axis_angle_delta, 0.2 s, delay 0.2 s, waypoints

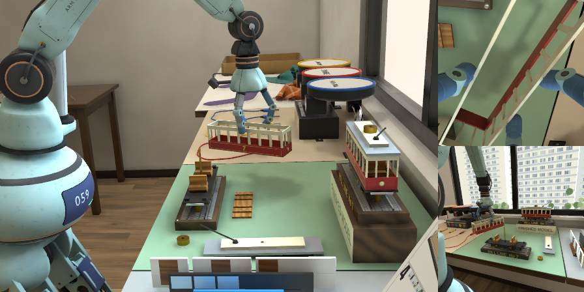R 455 218 150, 1 0 -100, 32 95 0, 64, tips 0 -46 147, 30 21 146, -30 21 146. Base. Camera 654 -997 478, -22 93 -30, 98 21 -6

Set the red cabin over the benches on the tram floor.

position: -3.2 -7.8 4.9; rotation: -0.01 0.02 -1.00 27.5; gripper: 4.9; thumb: 0.0 1.2 -0.1; index: -0.3 -0.8 -0.1; middle: 0.4 -0.8 -0.1
base: 0.0 0.0 0.0
